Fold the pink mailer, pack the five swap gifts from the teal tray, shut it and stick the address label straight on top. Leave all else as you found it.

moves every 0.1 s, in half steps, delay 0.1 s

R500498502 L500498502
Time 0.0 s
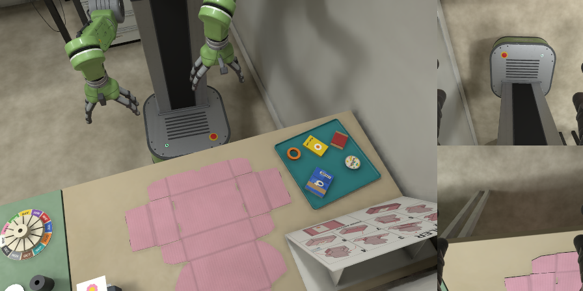C562 R422718399500600500598500521126t518426647i518574647m482574647r482426647e416680472 L503703420500600500402500479126t518574647i518426647m482426647r482574647e512668492

hold
Re500512496 Le500498500
hold
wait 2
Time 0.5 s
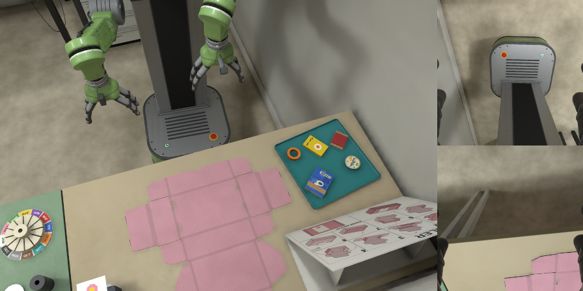C562 R422718400500600500598500521126t518426647i518574647m482574647r482426647e417682472 L503703420500600500402500479126t518574647i518426647m482426647r482574647e512668492

hold
hold
B503492505
B508479514
B513466522
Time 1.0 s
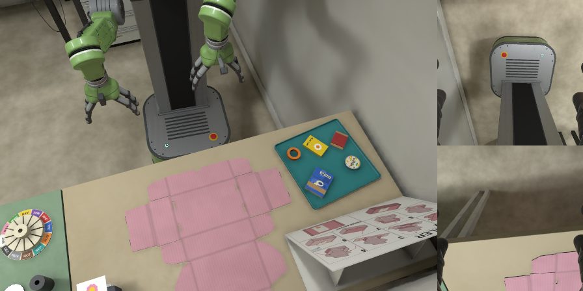C562 R422718399500600500598500522126t518426647i518574647m482574647r482426647e416682471 L503703420500600500402500478126t518574647i518426647m482426647r482574647e511668491

B516459526
B517458526
B514466522
B508480513
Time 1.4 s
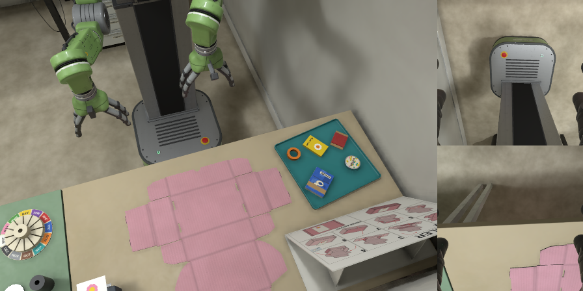C562 R413719384500600500596500529126t518426647i518574647m482574647r482426647e402682455 L492703412500600500404501471126t518574647i518426647m482426647r482574647e495668484

L514500511
hold
hold
hold
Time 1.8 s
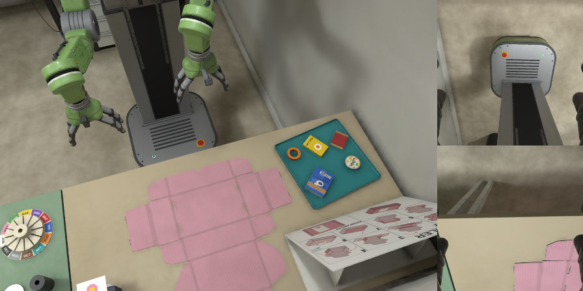C562 R413718382500600500595500531126t518426647i518574647m482574647r482426647e401682454 L492703411500600500405500469126t518574647i518426647m482426647r482574647e494668484

hold
hold
hold
hold
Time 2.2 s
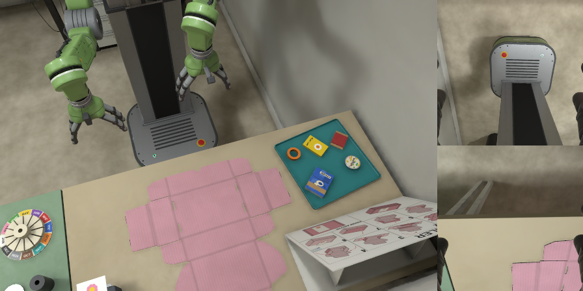C562 R413718382500600500595500531126t518426647i518574647m482574647r482426647e401682454 L492703411500600500405500469126t518574647i518426647m482426647r482574647e494668483

hold
hold
R516498481496500499500 L514502481496474499500
R529498457493500496500e507496469 L524506454492448498500
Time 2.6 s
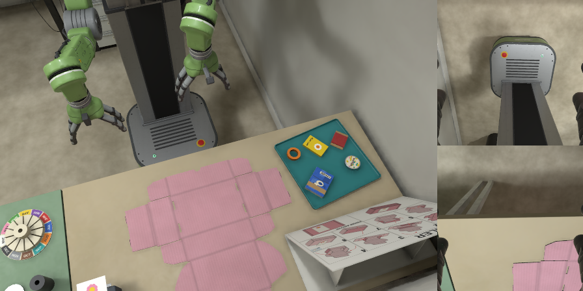C562 R413718383500600500595500531126t518426647i518574647m482574647r482426647e401682454 L492703412500600500405500469126t518574647i518426647m482426647r482574647e494668484

R536498446493502496500e510494463 L531508441490436500500e501518474
R538498445491502496500 L533508442489432502500
R540496445489502496500 L535508442489428502500
R542496446489502496500e507506477 L537508440487426503500e508522453
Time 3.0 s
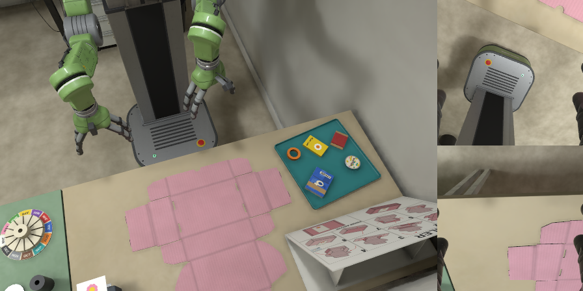C562 R422718370502600494595499530126t518426647i518574647m482574647r482426647e404683444 L499705399501600494432496427126t518574647i518426647m482426647r482574647e495673472

R545496442489500496500e508494483 L538508436485422505500e509514457
R546496438489500494500 L538508435484418507500
R549496435489502494500 L542510429484414509500
R552496429487502495500 L545510424483410511500
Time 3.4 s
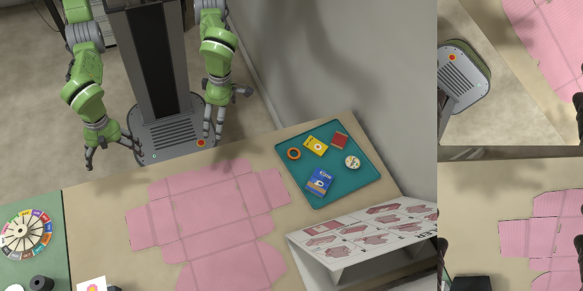C562 R432717357506599487596498529126t518426647i518574647m482574647r482426647e408681434 L508708384503599486484487402126t518574647i518426647m482426647r482574647e498677462

R552496427487502495500 L545510424483408513500
R551496431487502493500 L545510424480410516500
R549496433485502493500 L544510426480410518500
R551494433485500493500 L544508428480412518500
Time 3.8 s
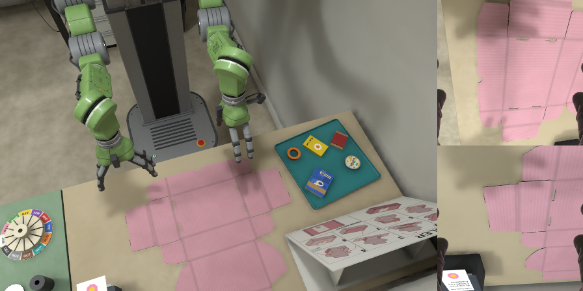C562 R442717343509598480596497528126t518426647i518574647m482574647r482426647e412680425 L516710369505598479543479412126t518574647i518426647m482426647r482574647e501680452

R549494435487500493500 L542508429479416520500
R546496436487502493500 L539510431481418523500
R546496438487502495500 L538510435481422523500
R543496442489502496500 L536508438481428523500
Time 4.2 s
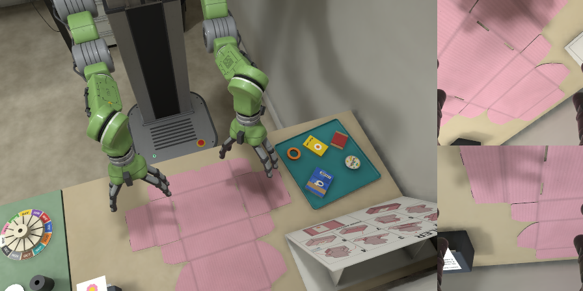C562 R453716328513595472596495527126t518426647i518574647m482574647r482426647e417677416 L526712353507595470589481458126t518574647i518426647m482426647r482574647e505680442

R540496445489500496500 L535508442483432523500
R537496449489500494500 L534508446483434523500
R537496453489502494500 L530506447483438523500
R532496456491502496500 L526506452483446521500
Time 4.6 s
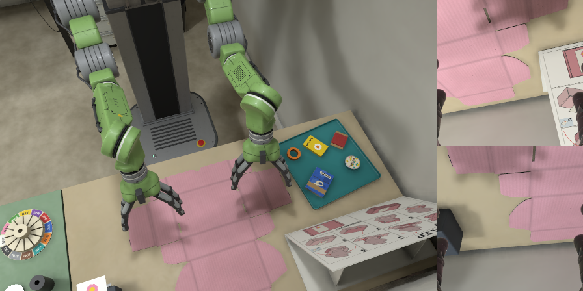C562 R463716314516592464596494527126t518426647i518574647m482574647r482426647e423672406 L535715338509592462599497516126t518574647i518426647m482426647r482574647e510675433

R520498474493500496500e513498478 L516502473489466512500e507488487
L506500493
R497500504498500500500
hold
